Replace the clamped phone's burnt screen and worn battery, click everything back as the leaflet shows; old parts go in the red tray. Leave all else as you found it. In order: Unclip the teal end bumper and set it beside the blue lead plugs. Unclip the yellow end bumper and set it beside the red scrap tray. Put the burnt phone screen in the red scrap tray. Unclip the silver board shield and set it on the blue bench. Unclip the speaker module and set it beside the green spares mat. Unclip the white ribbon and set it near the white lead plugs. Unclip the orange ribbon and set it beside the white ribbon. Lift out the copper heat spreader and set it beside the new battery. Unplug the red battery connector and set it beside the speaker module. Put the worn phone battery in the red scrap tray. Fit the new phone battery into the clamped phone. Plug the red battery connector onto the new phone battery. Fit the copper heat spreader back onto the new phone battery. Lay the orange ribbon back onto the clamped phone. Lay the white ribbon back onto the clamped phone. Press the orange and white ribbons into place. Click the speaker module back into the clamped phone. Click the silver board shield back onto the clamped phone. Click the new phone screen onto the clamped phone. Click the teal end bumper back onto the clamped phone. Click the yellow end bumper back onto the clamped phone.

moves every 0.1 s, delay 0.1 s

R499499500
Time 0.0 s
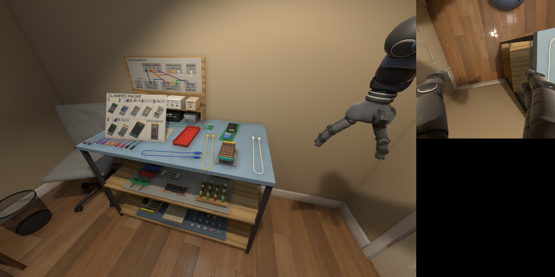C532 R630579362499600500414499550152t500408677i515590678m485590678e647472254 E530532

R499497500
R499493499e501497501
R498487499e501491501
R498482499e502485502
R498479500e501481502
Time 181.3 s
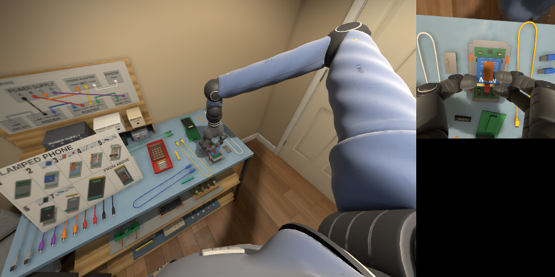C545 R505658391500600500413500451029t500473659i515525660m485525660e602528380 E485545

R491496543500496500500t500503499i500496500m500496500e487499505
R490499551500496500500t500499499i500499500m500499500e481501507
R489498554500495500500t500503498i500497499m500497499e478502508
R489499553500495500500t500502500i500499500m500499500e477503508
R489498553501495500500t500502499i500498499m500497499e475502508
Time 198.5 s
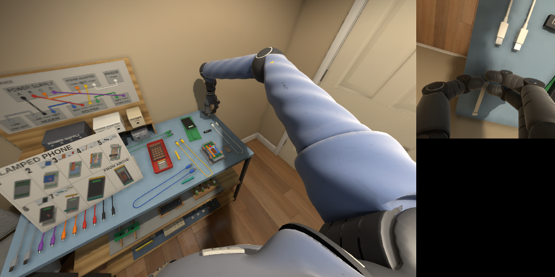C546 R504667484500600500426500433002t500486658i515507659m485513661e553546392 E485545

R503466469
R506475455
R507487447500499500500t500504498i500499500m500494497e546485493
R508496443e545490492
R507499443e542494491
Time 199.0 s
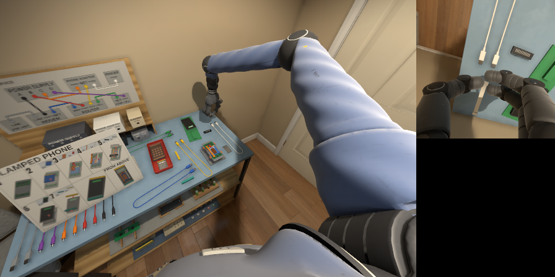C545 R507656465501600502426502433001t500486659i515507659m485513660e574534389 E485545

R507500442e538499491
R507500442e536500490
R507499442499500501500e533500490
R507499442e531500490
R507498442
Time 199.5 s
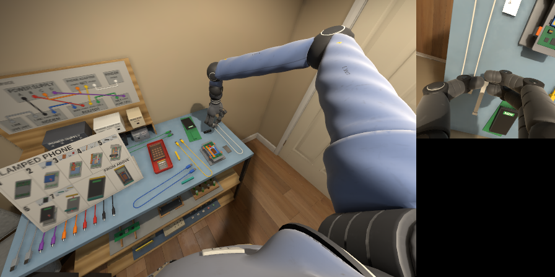C545 R510656435500600502426501433001t500486660i515507658m485513660e595531383 E485545

R506500442
R506500442
R507500442499499500500e521502491
R507500442e520500491
R506499442e518501492
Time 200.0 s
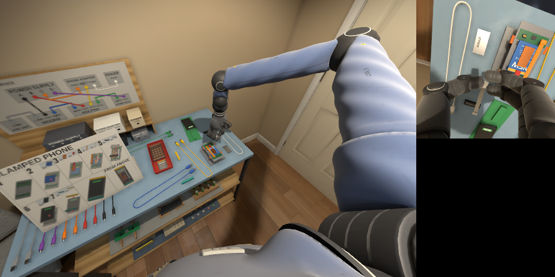C545 R513656406499600502427501432001t500486660i515507658m485513660e609531378 E485545

R506499443499500500500e515503493
R506500447e513504494
R505504459e510506496
R503507474e507506498
R501505487
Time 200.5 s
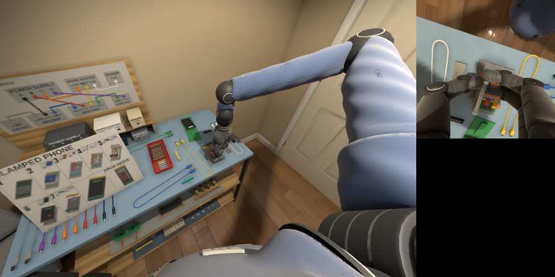C545 R516657381499600502427501432001t500486660i515507658m485513660e616531375 E485545

hold
R499499498
hold
hold
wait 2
R499500500
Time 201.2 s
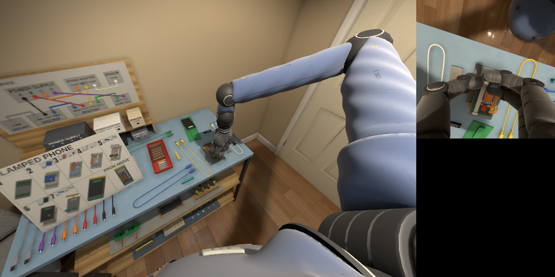C545 R517658379499600501427501432001t500486660i515507658m485513660e616532375 E485545

hold
hold
hold
R499503498501500501500
R499507498502501501500m500495498
R499507498502501501500
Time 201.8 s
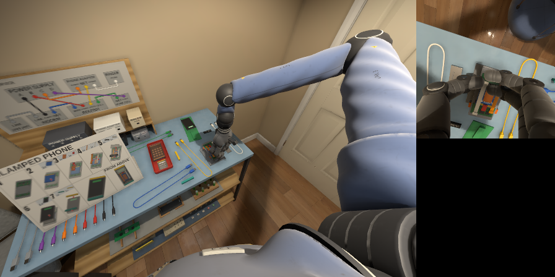C545 R516659380499600502427500432001t500486660i515507658m485513660e616533375 E485545

R499505498t500503498
R499504499
R499503499
R499501499
Ri500501501
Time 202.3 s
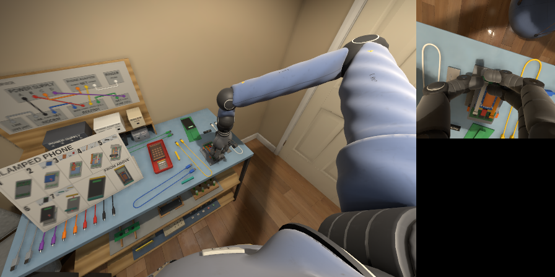C545 R516662379498600503426501433001t500486659i515507658m485513661e616535375 E485545

hold
hold
Rt500501499m500498499
Rt500501500i500500499m500499500
Rt500498500i500501499m500502500
Rt500497500i500503500m500503500
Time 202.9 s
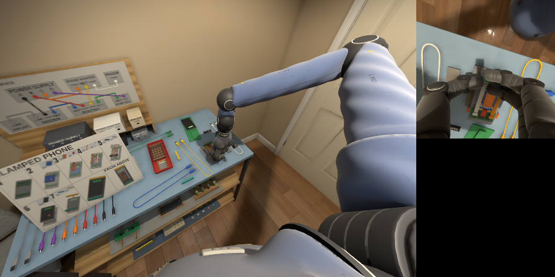C545 R516663379498600503426501433001t500486660i515507659m485513661e616535375 E485545

Rt500495500i500505501m500505500
Rt500494500i500510501m500505500
Rt500496499m500504499
Rm500502499
hold
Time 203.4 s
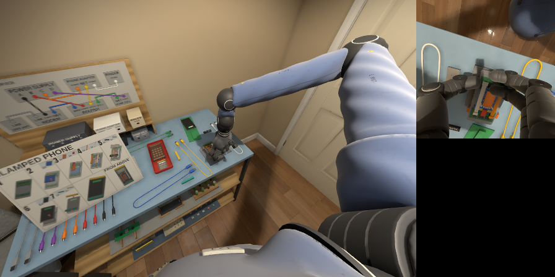C545 R516663379498600503426501433016t500479659i515517659m485519660e616535375 E485545

Ri500502501
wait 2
R499496499
R499490499
R495489502500502500500
R489492507499507500500
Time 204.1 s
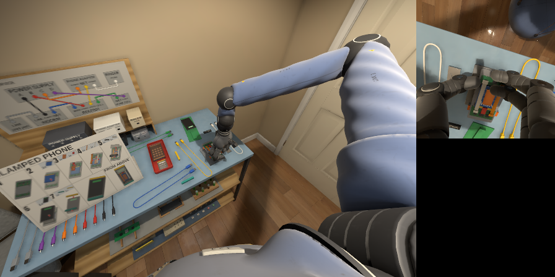C545 R516661379498600503426501433017t500479658i515519660m485519660e616535375 E485545

R482496512499511499500
R477498516498513499500
R478499515498512499500e478498510
R484499511499509499500e484498507
R490498506500505500500
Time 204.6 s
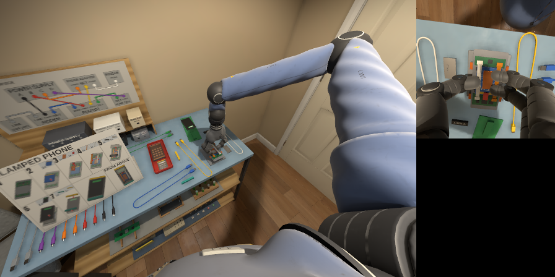C545 R507660386500600500415500448017t500479658i515519660m485519660e607533379 E485545

R495498502500502500500
R499498499500501500500
hold
R499499499
Rt500497500i500503500m500503500
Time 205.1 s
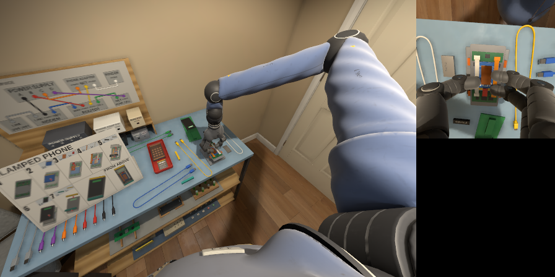C545 R506659388500600500413500451017t500479658i515519660m485519660e604533380 E485545

hold
hold
hold
R500501499
R500505499
R500508499
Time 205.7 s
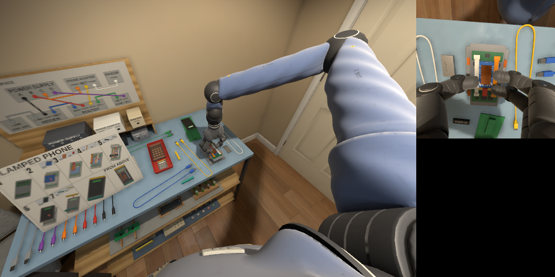C545 R506660388500600500413500451023t500476659i515522660m485522660e604533380 E485545

R499508499
R499507499
R499507499i500501500
R499509499m500501501
R500512499i500502501m500502502
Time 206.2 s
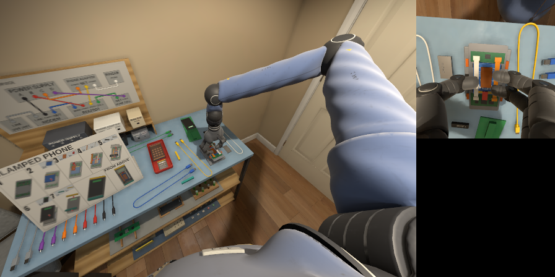C545 R505663388500600500413500451023t500476658i515521659m485521659e604536381 E485545

R500512499t500500502i500502502
hold
R500508499t500501503i500502504m500502504
R499501499i500503504m500503504
R499495499t500500503i500503504m500503504
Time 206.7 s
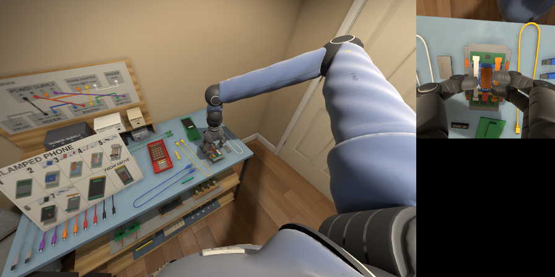C545 R505663389499600500413500451023t500476657i515522658m485522658e604536382 E485545

R499489499i500503503
R499487498e502490498
Rt500500499i500500499m500500499e501493499
Ri500499498m500499498
Ri500498498
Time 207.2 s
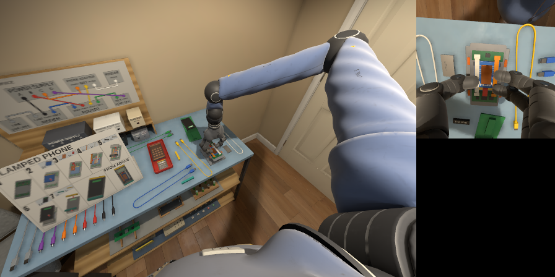C545 R506659388500600500413500451026t500476660i515524662m485524662e604533380 E485545

Rm500499499
hold
R499497499t500495500i500504500m500504500
R499491503t500487501i500513502m500513502
R498486509t500486505i500515506m500515506
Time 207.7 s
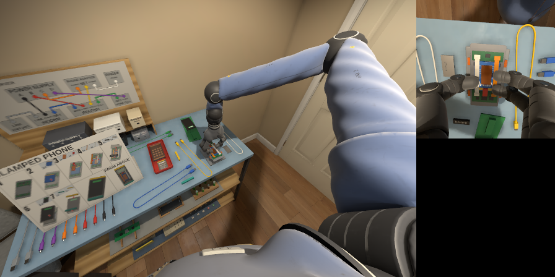C545 R506660388500600500413500451026t500475659i515523660m485524660e604533380 E485545

R496489524
R493494538
R492498547e488501505
R492498550500499501500e486500505
R492498550e483502506
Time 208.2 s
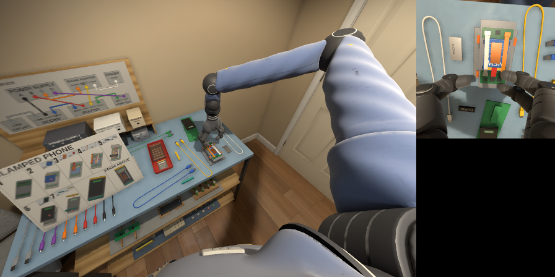C545 R503656403500600500413500451054t500461664i515538666m485538666e601532381 E485545

R492498550e481503507
R492499550501500500500t500499500e477504508
R492500549e476504508
R493509544501499500500e477510508
R493517536e479515508
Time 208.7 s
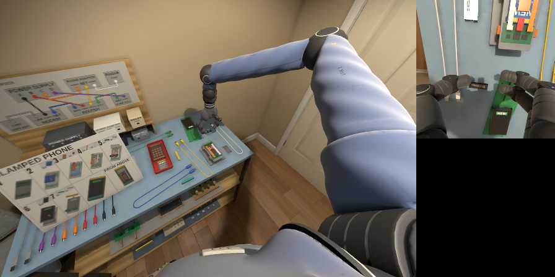C545 R500656430499600498413498450055t500460664i515538666m485538666e590532385 E485545

R496522522e486517506
R498519509e492514504
R500512500
R499502498501500501500
hold
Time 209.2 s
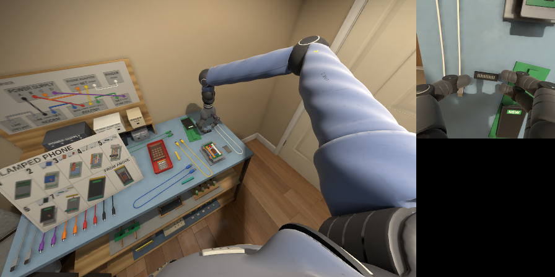C546 R499666440499600499414499449055t500460664i515538666m485538666e584538387 E485545

R499499499
hold
hold
R500505499
R500512499
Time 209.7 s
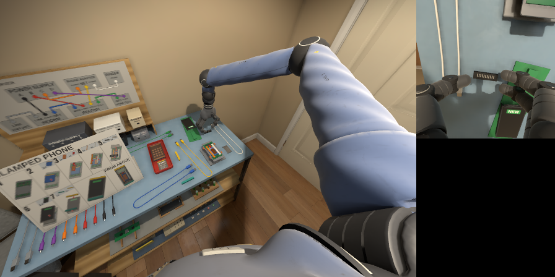C545 R498666441498600499414498449055t500460664i515538666m485538666e584538387 E485545

R500514498
R499511498
R499508499
R499506499
R500503499
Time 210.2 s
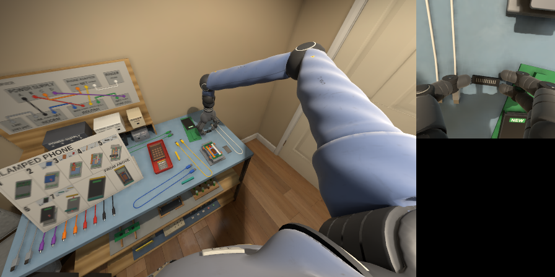C545 R499672440498600499414498449055t500460664i515538666m485538666e583542388 E485545

hold
hold
hold
Rt500509494i500492494m500492494
Rt500504499i500499500m500499500
Rt500502500i500499500m500499500
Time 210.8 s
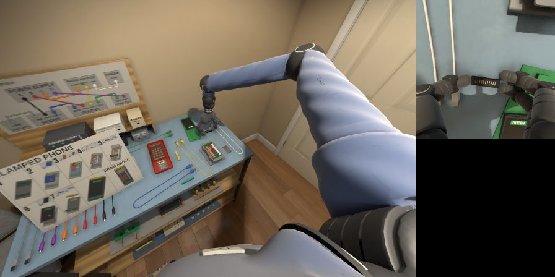C545 R499673441498600499414498449051t500462663i515536664m485536665e583543388 E485545

Rt500500501m500500501
hold
Ri500499499
Rt500501499m500498499
Ri500499499
hold
Rt500502499m500499499
R499498499
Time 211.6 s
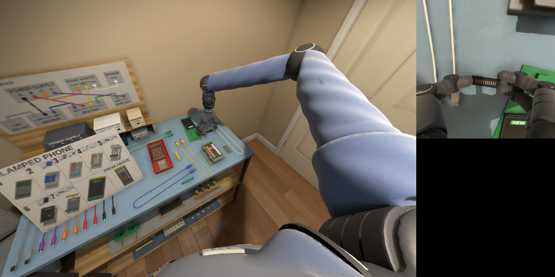C545 R499673441498600499414498449048t500464662i515534663m485535664e584543388 E485545

Ri500500499
R499497499t500502499i500499499m500498499
Rm500497499
R499496498t500503498i500498499m500496498
R500494498m500495498
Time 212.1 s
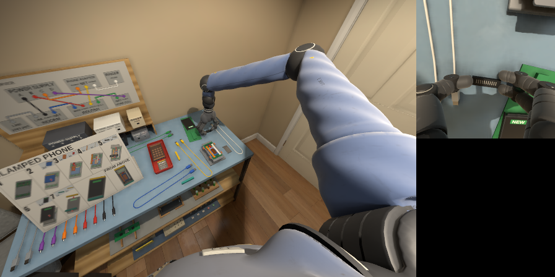C545 R499673441498600499414498449048t500465661i515534662m485536664e583543388 E485545

R500492499
R499490499t500504499i500499499
R499487499
R499488499t500505497i500498498m500493496
Ri500499498
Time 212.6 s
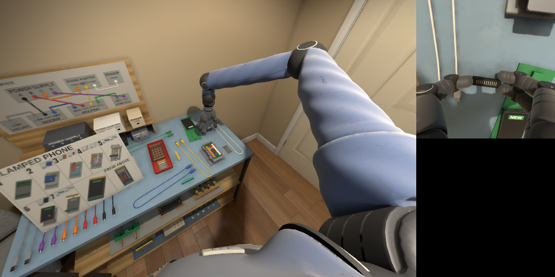C545 R499669441498600499414498449047t500465661i515532661m485537663e584541387 E485545

hold
hold
R500489498e497494500
R501480495
R503471484
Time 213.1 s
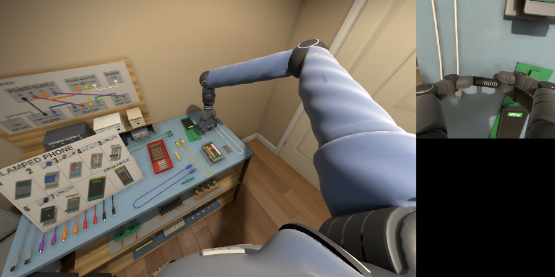C546 R499667440498600499414498449046t500465659i515530659m485537662e584539387 E485545

R506471471500499499500
R508479460
R510490452500498500500e526494491
R512498448e526498491
R512499448499498500500e526500491
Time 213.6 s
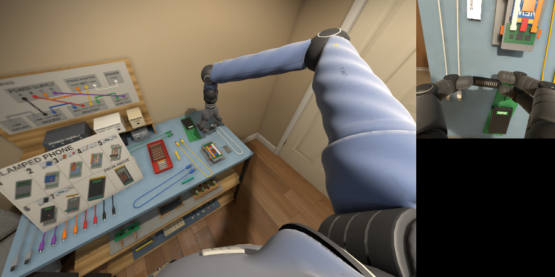C545 R502656425499600500415499448046t500465659i515530659m485537662e595532383 E485545

R511499448499498500500e522503492
R511499448499498500500e521503492
R511499448499498500500e520503492
R511499448499498500500e519503492
R511499449499498500500e518503492
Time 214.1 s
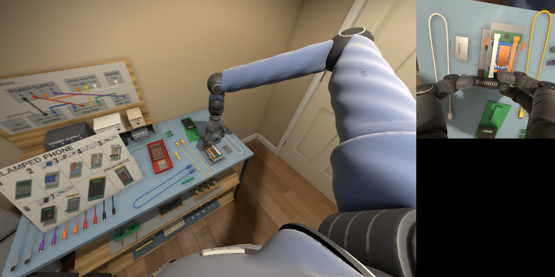C545 R508656398498600500416499445046t500465659i515530659m485537662e607531379 E485545

R510500452e517502493
R507502463499499500500
R504503476
R501502489
R500501495
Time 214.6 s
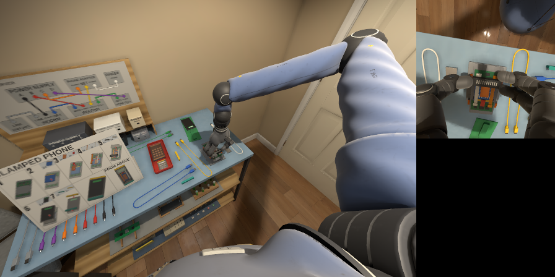C545 R512657378498600500418498443046t500465659i515530659m485537662e613532376 E485545

hold
hold
R499503499
R499507500500499501500
R500508499t500503498m500493497
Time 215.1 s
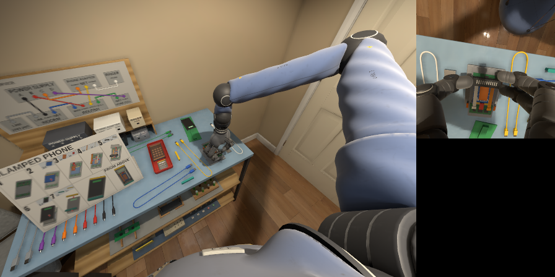C545 R512658377498600499418498443046t500465659i515530659m485537662e613533376 E485545

R500506499
R499504499
R499503499
Rt500504499
R500500499i500501500
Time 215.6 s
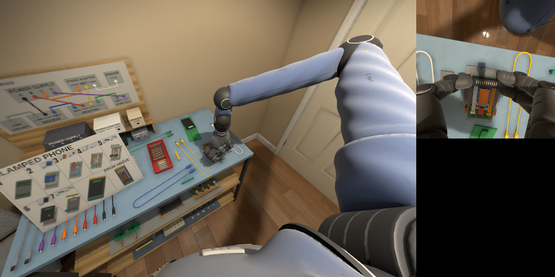C545 R512662377497600499418497443047t500464659i515530659m485537662e613536376 E485545

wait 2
Rt500502499m500495498
Rt500501500m500498500
Rt500499501m500501501
Rt500498504i500502500m500502504
Rt500497505i500504502m500503505
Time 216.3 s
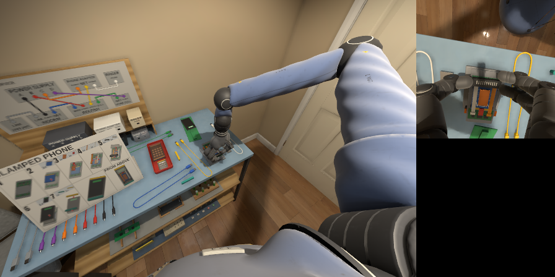C545 R512662377497600499418497443047t500465659i515531659m485538662e614536376 E485545

Rm500503505
hold
Rm500501502
hold
Rt500499500
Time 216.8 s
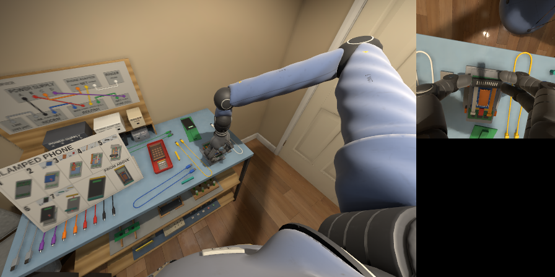C545 R512662377497600499418497443054t500462664i515535661m485542668e614536376 E485545

hold
hold
R499498498m500499500
R499493499
R498488499
R495487499501503499500i500503505m500498498
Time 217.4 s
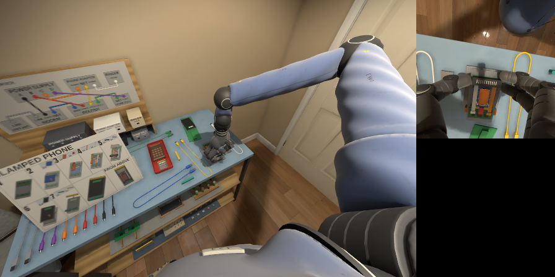C545 R512660377497600499418497443055t500461664i515535661m485542668e614536376 E485545

R492490499501506498500m500497498
R490494500500507498500t500499500e487493505
R491497500500506498500i500501501e487495505
R495498499500504498500
hold
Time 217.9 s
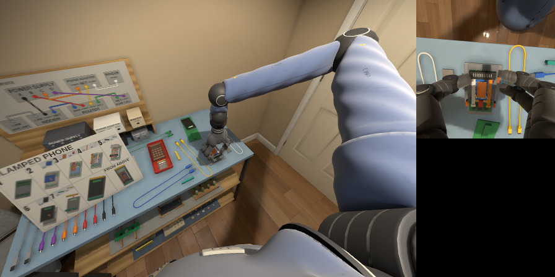C545 R509657377500600500413500451056t500460665i515538666m485539666e608532378 E485545

hold
R493500495
R486502491
R485505491500500500500
R489507494
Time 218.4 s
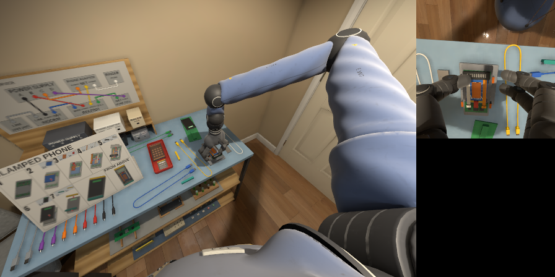C545 R505658375501600500413500451056t500460665i515538666m485539666e604532380 E485545

R495508496
R499508498
R500509498500500501500
R500511498
R499510498t500499503
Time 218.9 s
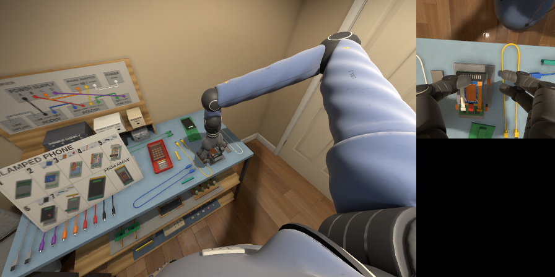C545 R504661375501600501413501451055t500461662i515538666m485539666e601534382 E485545

R499508498
R499502497t500498505
R499496498t500498506
R504492500t500498505
R509489503e520495491
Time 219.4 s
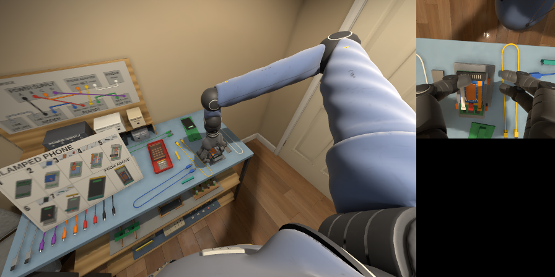C545 R504660375501600501413501451055t500461665i515538666m485539666e601534382 E485545

R512490505e520495491
R512493506t500501498
R507497504
hold
Rt500500499
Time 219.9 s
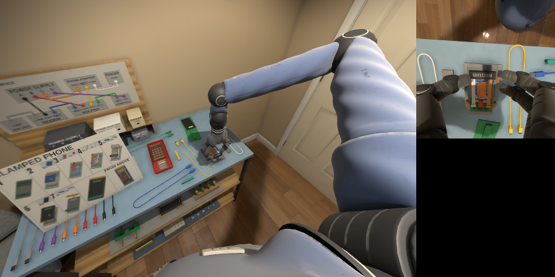C545 R509657377500600500413500451056t500460665i515538666m485539666e608532378 E485545

hold
R500498499500501500500
R502496500500504500500
R503494503500508500500
R506495507500517500500
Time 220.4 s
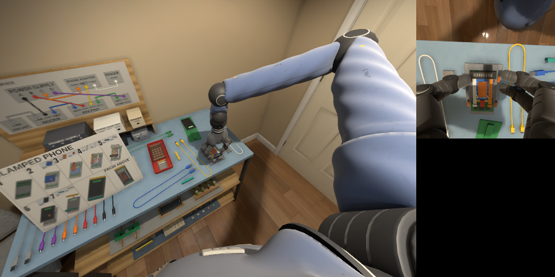C545 R510657378500600500411500455056t500460665i515538666m485539666e609532378 E485545

R509497511500524500500
R512499513501529500500e514504494
R513499514501531500500e516502493
R512498514501531501500e514505493
R512498514500531501500e517506492
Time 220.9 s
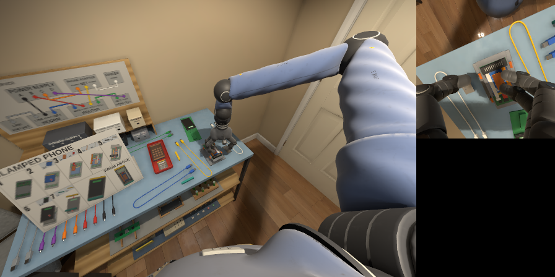C545 R515656384499600500400499500056t500460665i515538666m485539666e614533375 E485545

R513499514500531500500e513506494
R513499514500531500500e512507494
R512498514501531500500e513506494
R512500513501531500500e512506494
R511501512501531500500e511506495
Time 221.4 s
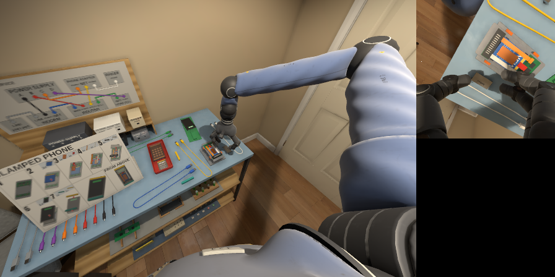C545 R522656392499600500416499554056t500460665i515538666m485539666e621535372 E485545

R510503511501530500500e509508496
R509508510501527500500e508510497
R509514509500522500500e506512498
R506518507500512500500
R503518504501504500500
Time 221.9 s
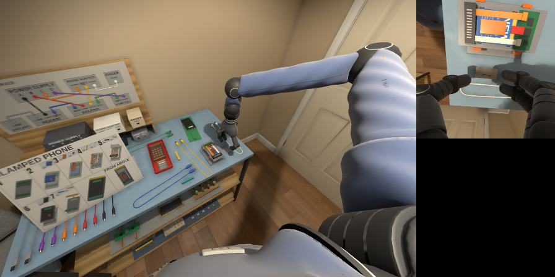C545 R527661398499600501450499587056t500460665i515538666m485539666e624539370 E485545

R501512500
R500503499
hold
hold
R499506499
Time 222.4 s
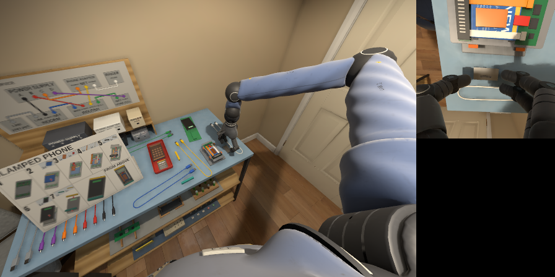C545 R528665399500600501451499587056t500460665i515538666m485539666e624542371 E485545

R500512499
R500514499
R499510499
R499507498
R499506498
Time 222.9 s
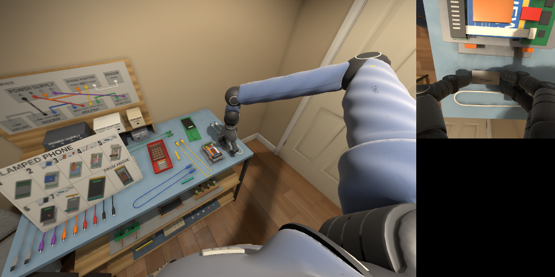C545 R528671399500600501451499587056t500460665i515538666m485539666e624545371 E485545

hold
R499501499
hold
R500499499
Rt500502498m500496494
Rt500509495m500493497
